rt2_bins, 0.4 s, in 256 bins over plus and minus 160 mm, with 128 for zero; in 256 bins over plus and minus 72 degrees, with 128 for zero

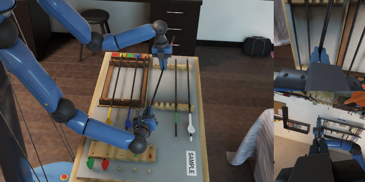R 590 -40 175, 15 99 0, -91 14 -39, 8. L 642 299 174, 15 -2 -99, -98 15 -15, 8. Base. Camera 626 -1285 1229, -6 79 -61, 100 9 1

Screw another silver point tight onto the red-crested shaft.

0 128 128 128 144 212 134 255 128 128 128 128 128 128 255 128 128 128
